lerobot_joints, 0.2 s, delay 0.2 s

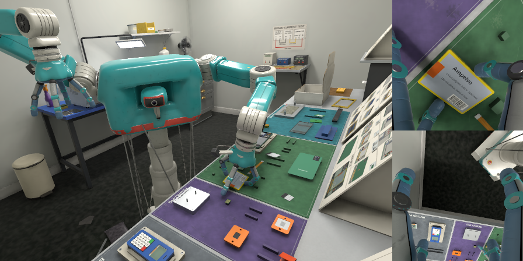R joints 145 80 -122 114 -52 83 137, 370 -296 288, 1 0 -100, 0 100 0, 126, tips 0 -73 123, 72 0 123, 0 72 123, -72 0 123. L joints 80 37 -80 68 -78 81 -100, 526 155 11, -18 -14 -98, -79 -57 22, 56, tips 0 35 116, 91 0 113, 0 -34 115, -94 0 111. Torso joints 423. Base. Camera 1071 -145 447, -88 29 -39, 34 94 -7
{"right_j1.pos": 144.6, "right_j2.pos": 80.4, "right_j3.pos": -122.3, "right_j4.pos": 114.4, "right_j5.pos": -52.1, "right_j6.pos": 83.0, "right_j7.pos": 136.6, "right_grip.pos": 100, "right_thumb_x.pos": 0.0, "right_thumb_y.pos": -72.6, "right_thumb_z.pos": 123.2, "right_index_x.pos": 72.4, "right_index_y.pos": 0.0, "right_index_z.pos": 123.3, "right_middle_x.pos": 0.0, "right_middle_y.pos": 72.4, "right_middle_z.pos": 123.3, "right_ring_x.pos": -72.4, "right_ring_y.pos": 0.0, "right_ring_z.pos": 123.3, "left_j1.pos": 80.3, "left_j2.pos": 37.3, "left_j3.pos": -79.8, "left_j4.pos": 67.8, "left_j5.pos": -77.5, "left_j6.pos": 80.6, "left_j7.pos": -100.3, "left_grip.pos": 44, "left_thumb_x.pos": 0.0, "left_thumb_y.pos": 35.2, "left_thumb_z.pos": 116.3, "left_index_x.pos": 91.2, "left_index_y.pos": 0.0, "left_index_z.pos": 112.8, "left_middle_x.pos": 0.0, "left_middle_y.pos": -34.3, "left_middle_z.pos": 114.5, "left_ring_x.pos": -93.7, "left_ring_y.pos": 0.0, "left_ring_z.pos": 110.8, "t1.pos": 422.9, "forward.pos": 0.0, "left.pos": 0.0, "turn_left.pos": 0.0}

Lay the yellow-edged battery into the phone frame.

{"right_j1.pos": 144.6, "right_j2.pos": 80.3, "right_j3.pos": -122.2, "right_j4.pos": 114.4, "right_j5.pos": -52.0, "right_j6.pos": 83.0, "right_j7.pos": 136.6, "right_grip.pos": 100, "right_thumb_x.pos": 0.0, "right_thumb_y.pos": -72.5, "right_thumb_z.pos": 123.2, "right_index_x.pos": 72.3, "right_index_y.pos": 0.0, "right_index_z.pos": 123.3, "right_middle_x.pos": 0.0, "right_middle_y.pos": 72.3, "right_middle_z.pos": 123.3, "right_ring_x.pos": -72.3, "right_ring_y.pos": 0.0, "right_ring_z.pos": 123.3, "left_j1.pos": 80.2, "left_j2.pos": 37.2, "left_j3.pos": -79.8, "left_j4.pos": 67.5, "left_j5.pos": -77.3, "left_j6.pos": 80.7, "left_j7.pos": -100.6, "left_grip.pos": 37, "left_thumb_x.pos": 0.0, "left_thumb_y.pos": 31.9, "left_thumb_z.pos": 114.9, "left_index_x.pos": 94.9, "left_index_y.pos": 0.0, "left_index_z.pos": 109.2, "left_middle_x.pos": 0.0, "left_middle_y.pos": -27.3, "left_middle_z.pos": 111.7, "left_ring_x.pos": -95.1, "left_ring_y.pos": 0.0, "left_ring_z.pos": 109.4, "t1.pos": 422.9, "forward.pos": -0.1, "left.pos": 0.0, "turn_left.pos": 0.0}
